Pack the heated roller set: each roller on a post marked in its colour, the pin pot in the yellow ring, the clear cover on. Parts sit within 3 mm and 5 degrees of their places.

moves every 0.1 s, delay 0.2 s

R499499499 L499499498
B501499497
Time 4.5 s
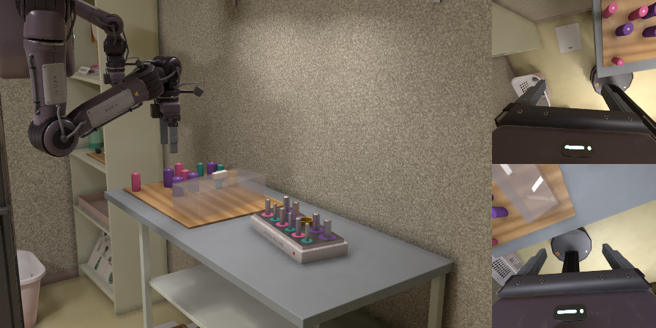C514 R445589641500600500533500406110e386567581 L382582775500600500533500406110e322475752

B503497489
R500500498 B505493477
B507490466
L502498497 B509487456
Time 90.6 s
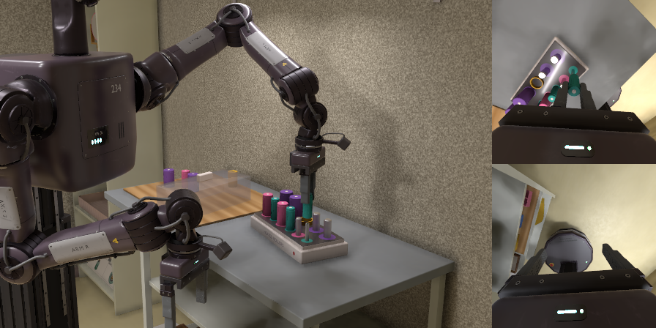C514 R469643507500600500458500409110e385617520 L537612593500600500454500411022e491506641

L499511501
L499513500
L498517500
L498519500
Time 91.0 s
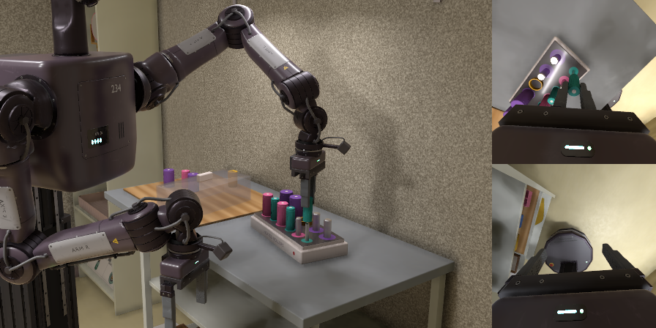C514 R469643506500600500458500409110e385617520 L537616593500600500454500411022e493508640

L499520499
L499518499
L498513499
L498508499
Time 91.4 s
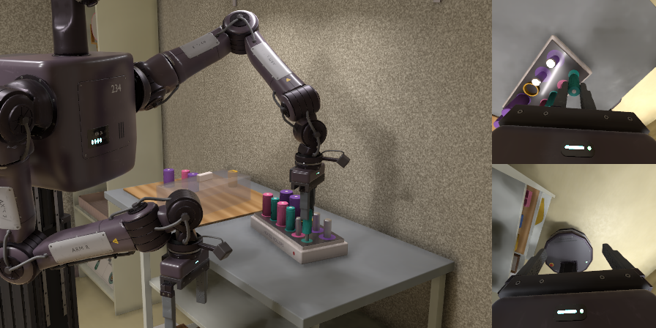C514 R469643506500600500458500409110e385617520 L537625593500600500454500411022e496512638

hold
hold
hold
L498500499500500500510
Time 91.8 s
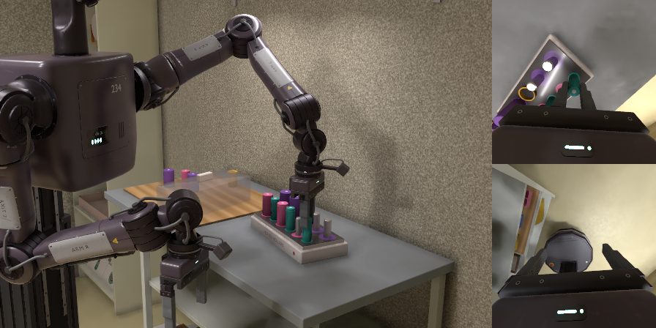C514 R469643506500600500458500409110e385617520 L537628593500600500454500411022e496513638

L498500499500500500509
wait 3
L499499500
L499494500
L499487501
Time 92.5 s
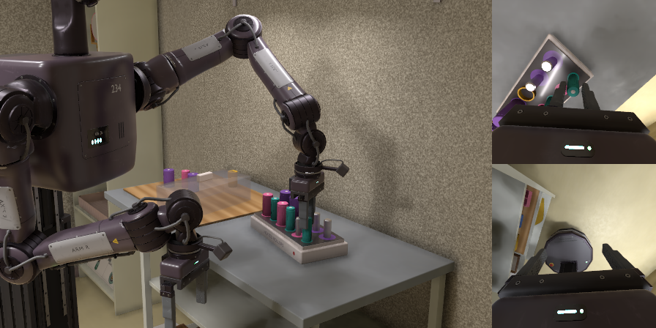C514 R469643506500600500458500409110e385617520 L537628593500600500454500411031e497513638

L498479504
L495472510
L491475522500500500518
L486485538
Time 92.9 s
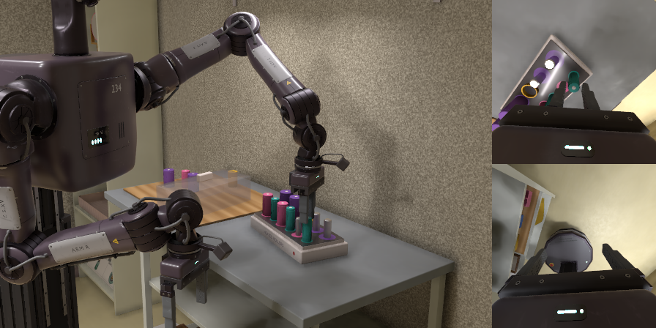C514 R469643506500600500458500409110e385617520 L537622594500600500454500411031e493509641

L483495549
L482500552
L483501550
L483501547
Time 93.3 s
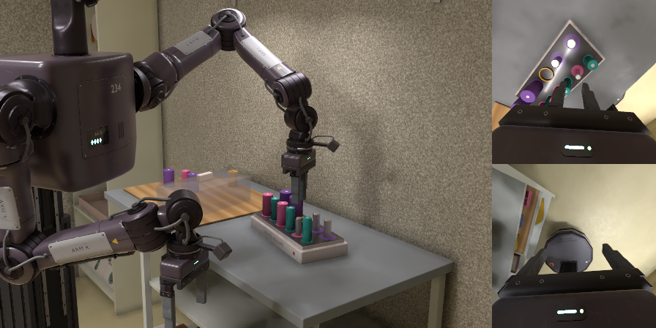C514 R469643507500600500458500409110e385617520 L531617612500600499454499411036e481511659

L484502545e472508525
L483502544e473494515
L483501545e473485509
L482501548e474481504
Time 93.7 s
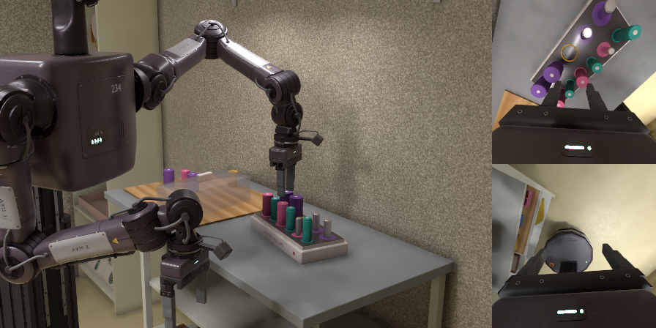C514 R469643507500600500458500409110e386616520 L524618632500600499453499411049e468514671

L481502551e476479500
L481502553
L482502553
L482502552
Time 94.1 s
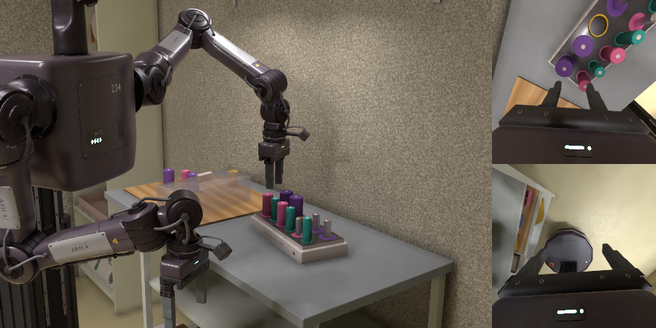C514 R469643506500600500458500409110e386616520 L517619653500600499453499411049e456506672

L481502551
L481501551
L482501551
L482502551
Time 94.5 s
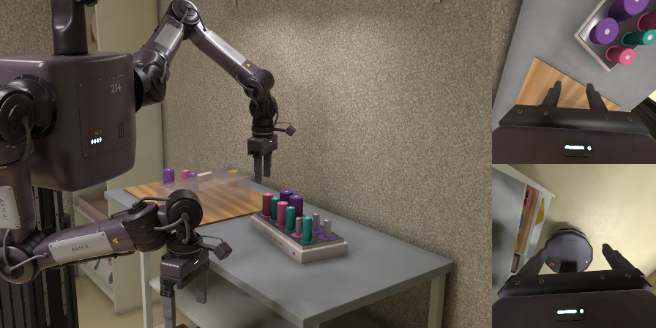C514 R469643506500600500458500409110e386616520 L509621676500600499454499411049e450501671

L482502550
L482502550
L482502551
L482501551
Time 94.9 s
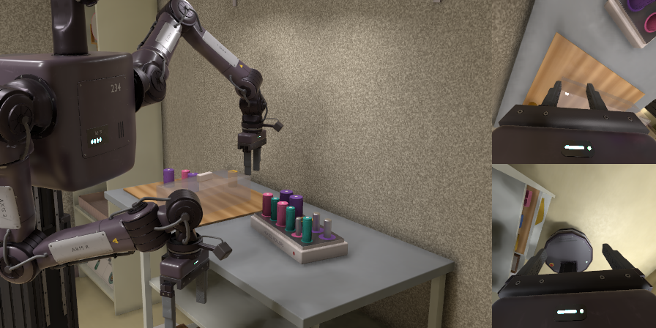C514 R469643506500600500458500409110e386616520 L502622699500600500454499411049e448502672

L482501551
L481502551
L481503550
L483506547
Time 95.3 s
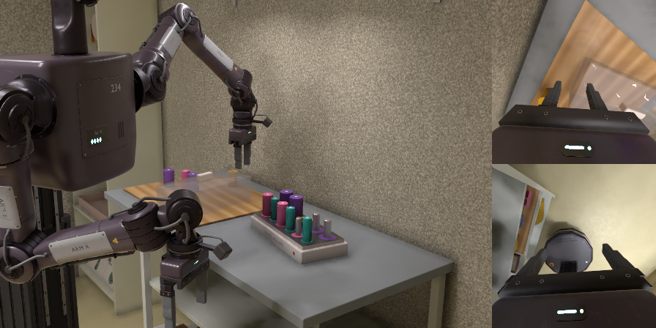C514 R469643506500600500458500409110e386616520 L494623722500600499454499411049e450508675

L485511542
L490514527
L495514512
L497508503
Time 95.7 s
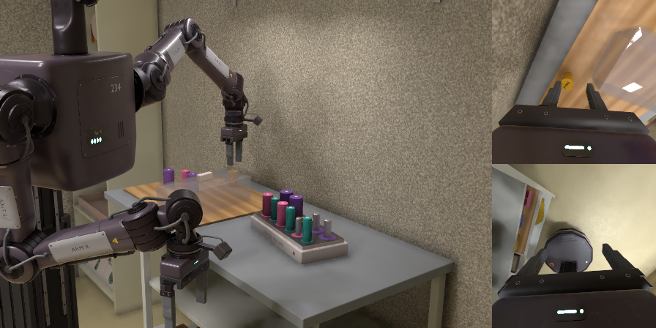C514 R469643507500600500458500409110e386616520 L487627742500600499453499412049e453519679

L498502500
hold
hold
L499508499
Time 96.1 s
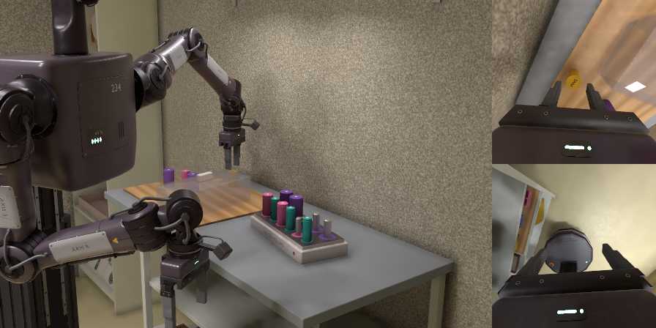C514 R469643506500600500458500409110e386616520 L487630743500600500453500411049e454521680

L499517499500500500488
L499520499
L499516500
L498508500
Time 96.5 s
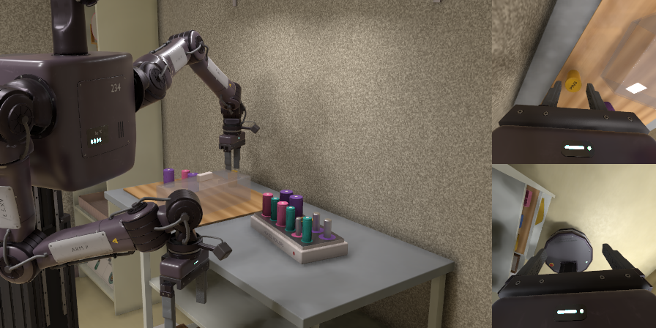C514 R469643506500600500458500409110e386616520 L487635743499600500453500411049e455525680

L498502499
hold
L499499499500500499488
hold
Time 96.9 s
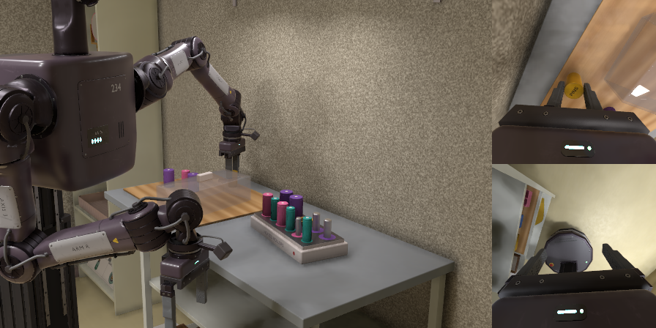C514 R469643506500600500458500409110e386616520 L487639743499600500454500411037e455527681

hold
hold
L499498499
L499492499
L499482500
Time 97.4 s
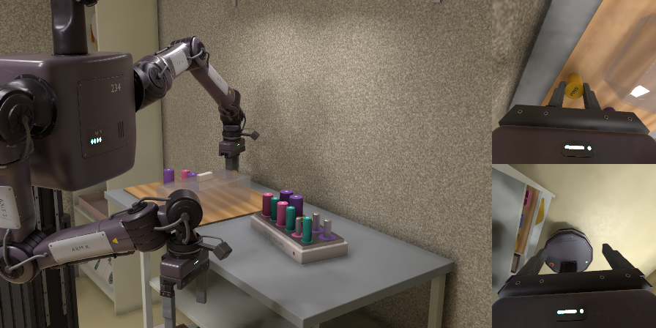C514 R469643506500600500458500409110e386616520 L487639743500600500454500411034e455527681

L499468498
L500457494
L506458481
L513467467
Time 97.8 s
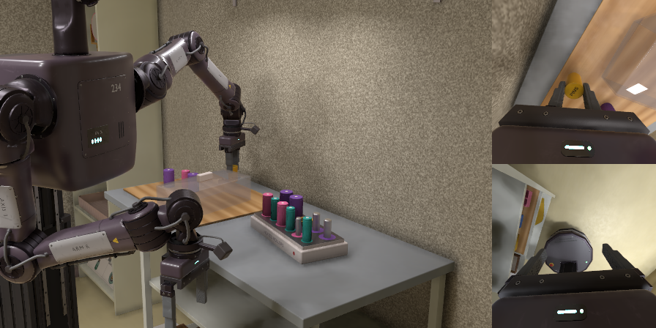C514 R469643507500600500458500409110e386616520 L487629743500600500454500411034e453518679

L518478457e499471486
L520487453
L521494451
L520495450
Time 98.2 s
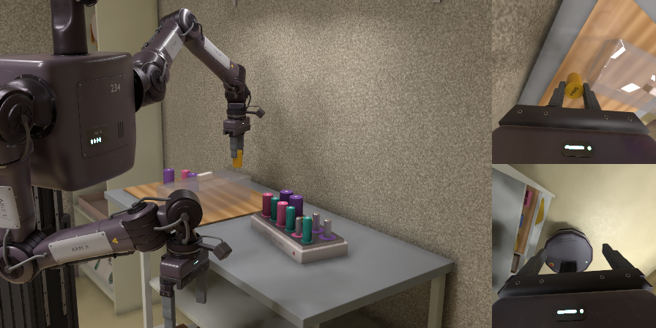C514 R469643506500600500458500409110e386616520 L493617728500600500454500411034e450504673

L520495450
L520495450
L520496450
L521496450
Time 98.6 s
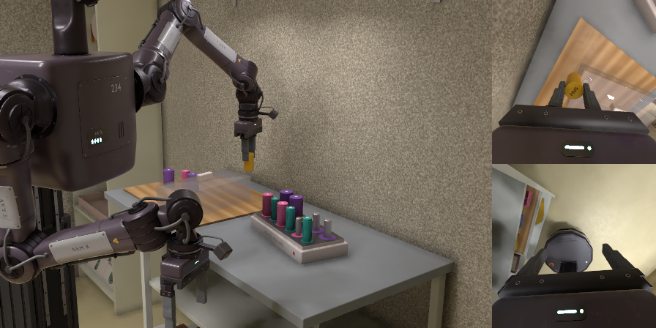C514 R469643506500600500458500409110e386616520 L503615706500600500454500411034e449499670

L521496450
L520495450
L520495450e514502497
L520495450
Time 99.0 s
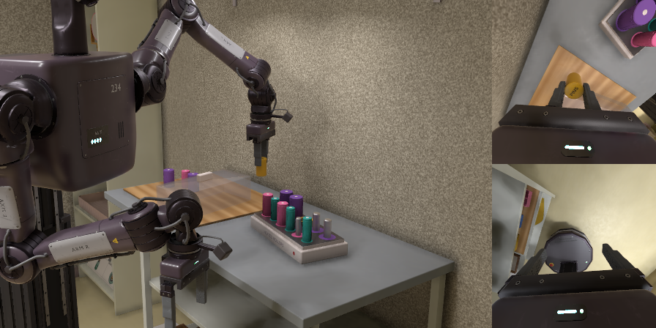C514 R469643506500600500458500409110e386616520 L513613684500600500454500411034e452499669

L520496450500500500500
L521496450
L521495451
L520495450e527509491
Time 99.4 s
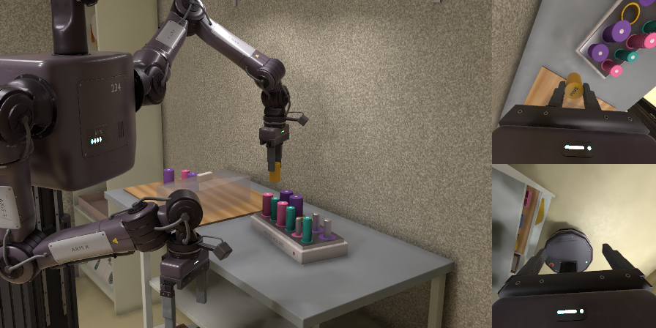C514 R469643506500600500458500409110e386616520 L522612662500600500454500411034e459501668

L520496450e530506486
L520496450
L520499452
L518503456
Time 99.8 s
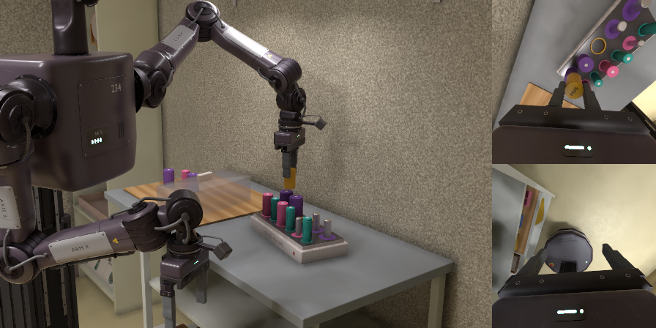C514 R469643506500600500458500409110e385616520 L532610641499600501454500411034e472504663

L512507469
L506508483
L501505494
hold
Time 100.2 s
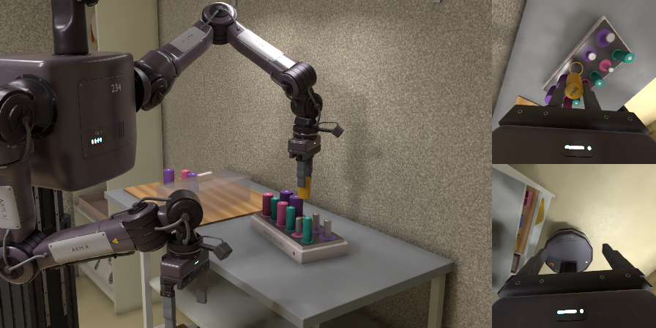C514 R469643506500600500458500409110e385616520 L539613625499600501454500411034e481506655

hold
hold
hold
hold
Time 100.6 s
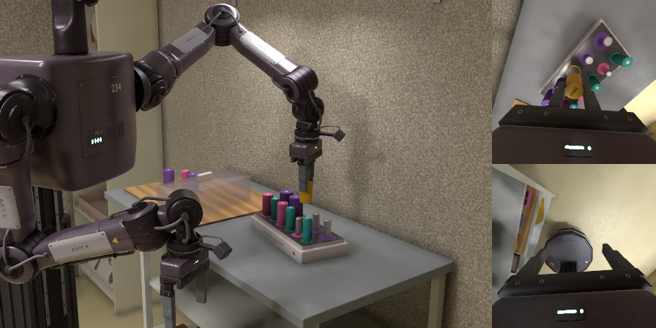C514 R469643507500600500458500409110e385616520 L539614624500600500454500411034e481506655

L499503500
L500508500
L500511499
L499512499
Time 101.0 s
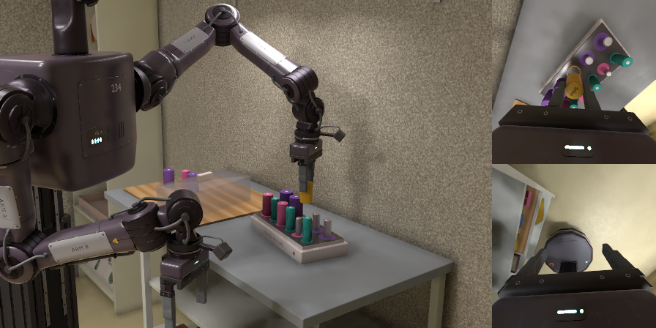C514 R469643506500600500458500409110e385616520 L539615624500600500454500411034e482507655

L498516499
L498519500
L499519500
L499517500
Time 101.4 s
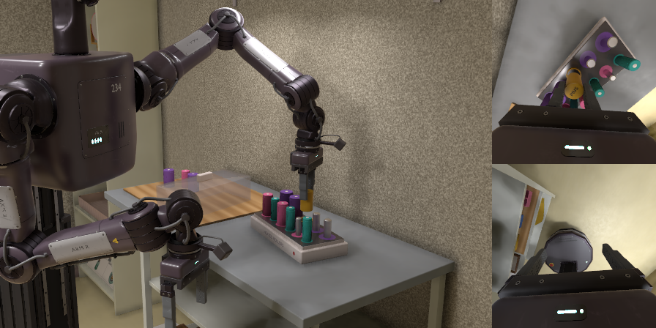C514 R469643506500600500458500409110e385616520 L540622624500600500454500411034e485510654

L499513499
L499508499
L499503499
hold
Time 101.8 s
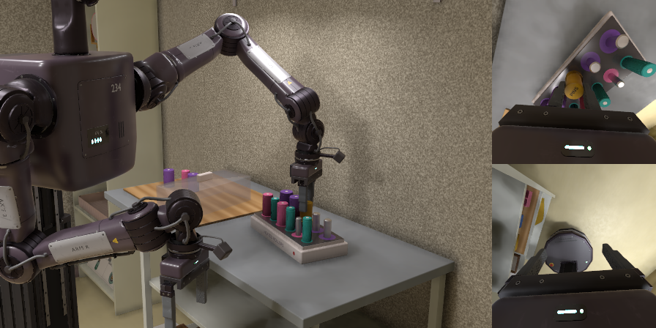C514 R469643506500600500458500409110e385616520 L540629624500600500454500411034e487513653

hold
L499499500
hold
hold
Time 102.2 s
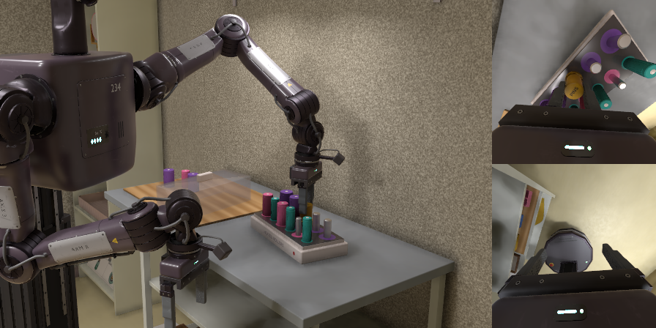C514 R469643506500600500458500409110e385616520 L540630624500600500454500411034e487513653

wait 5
L499499500500500500510
L499499500500500500509
hold
hold
L498497499
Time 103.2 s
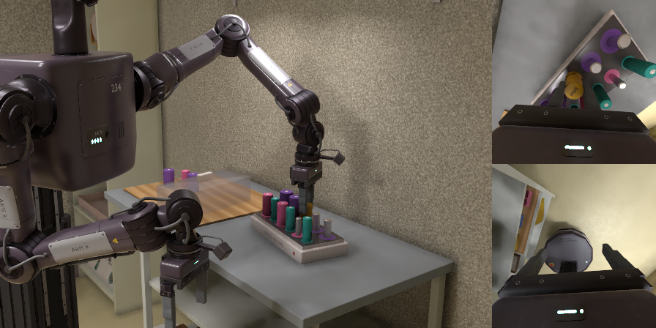C514 R469643506500600500458500409110e385616520 L540630624500600500454500411042e487513653

L498491499
L497482500
L494470504
L489463512500500500509
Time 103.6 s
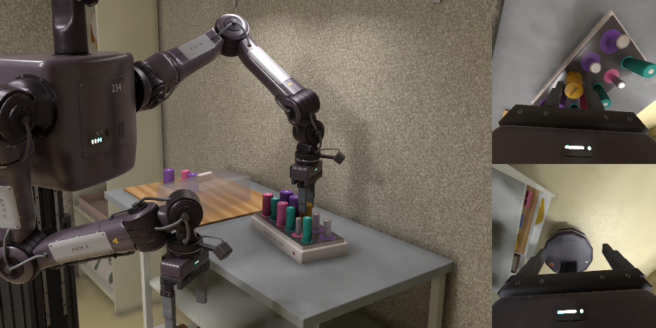C514 R469643506500600500458500409110e385616520 L540627624500600500454500411043e486511654

L479469525
L470481536e465495527
L465492542e462495524
L464499543e463492518
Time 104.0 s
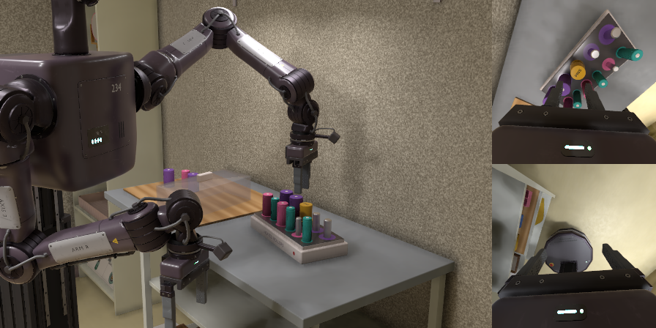C514 R469643506500600500458500409110e385616520 L533614632500600500454500411049e472507664

L463501543e464486511
L463501543e466482504
L462502543e468482500
L463502544e471484497
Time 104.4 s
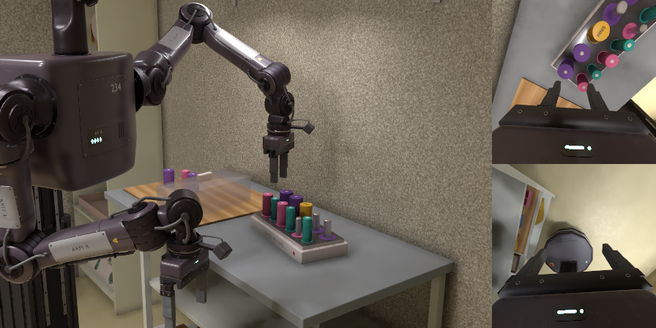C514 R469643507500600500458500409110e385616520 L518614651500600499454500411052e455501670

L463502544e474486496
L463502543
L463502543
L463501544
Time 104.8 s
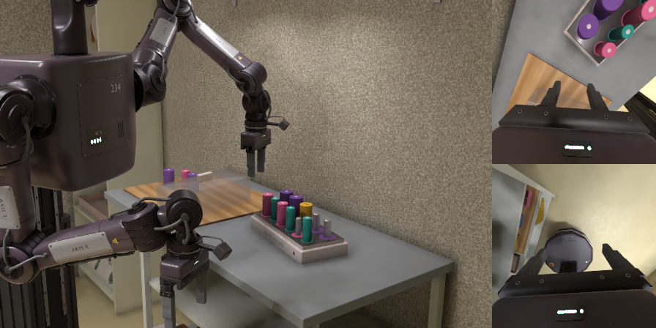C514 R469643506500600500458500409110e386616520 L502615670500600500454500411052e443495668

L463501543
L464502543
L464502543
L464501543
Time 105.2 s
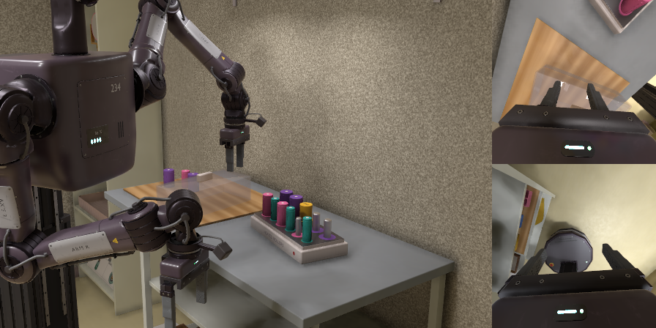C514 R469643506500600500458500409110e386616520 L486616689500600500454500411052e435492667

L464501543
L463502543
L463503543
L465506542
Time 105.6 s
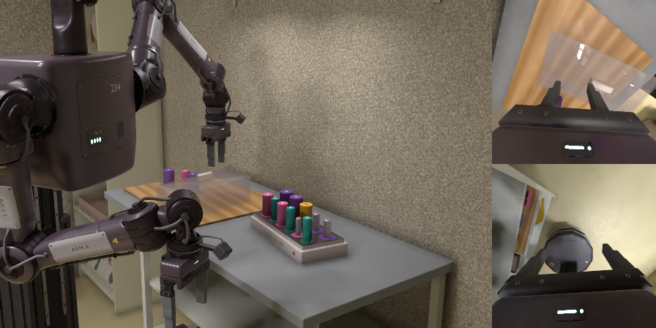C514 R469643506500600500458500409110e386616520 L471617709500600500454500411052e432494668

L468514538
L472521532
L482521520
L492517508
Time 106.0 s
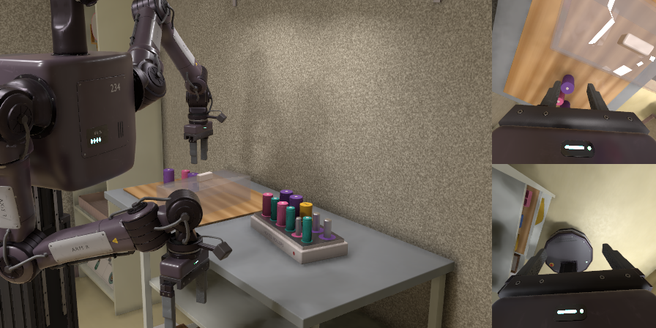C514 R469643506500600500458500409110e386616520 L456623726500600499453499411052e432501674

L498509501
L499502499
hold
hold
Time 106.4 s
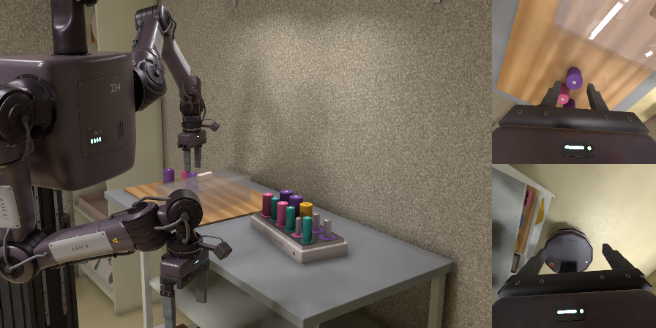C514 R469643506500600500458500409110e386616520 L453629730500600500453500411052e432505676

hold
hold
L499508499
L499517499500500500489
L499520499
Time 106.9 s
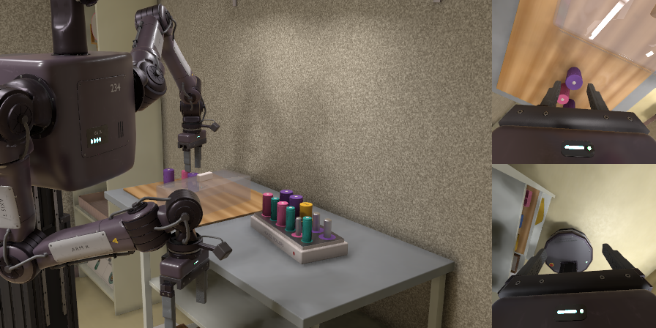C514 R469643506500600500458500409110e386616520 L453629730500600500454500411052e432506676

L499517500
L499509500
hold
hold
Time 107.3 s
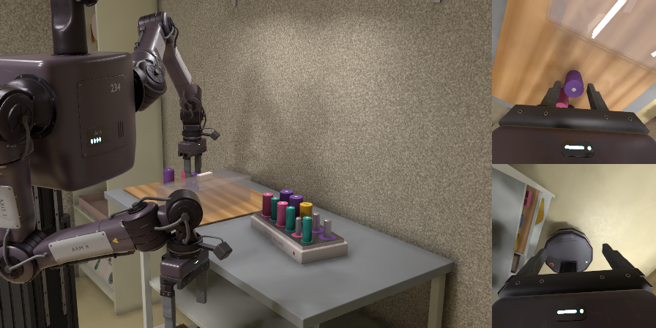C514 R469643507500600500458500409110e386616520 L453637730500600500453499412051e434511679

L498498499500500500487
hold
hold
hold
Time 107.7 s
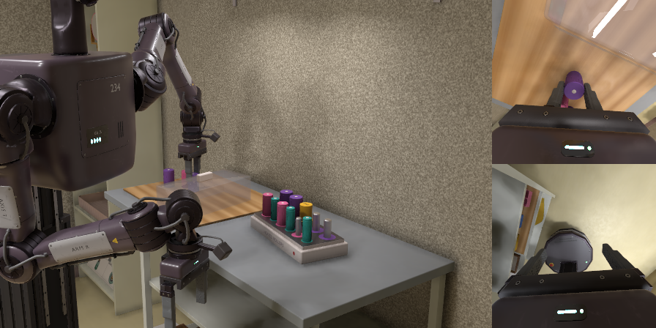C514 R469643506500600500458500409110e386616520 L453637730499600500453500412037e434511679

L499498500
L499491500
L499482499
L499467498
L500454498
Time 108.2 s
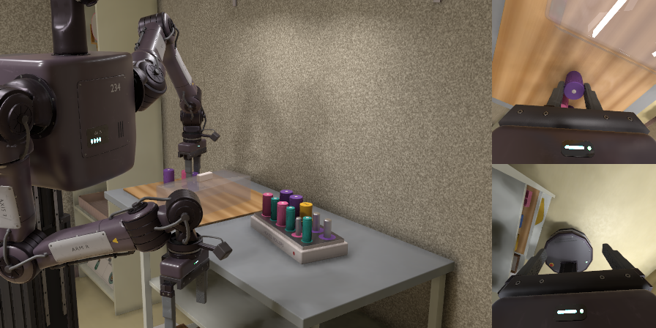C514 R469643507500600500458500409110e386616520 L453635730499600500454500411037e433508678

L502450495e497469480
L507453489e499471479
L517465476e499474479
L526478464e500479481
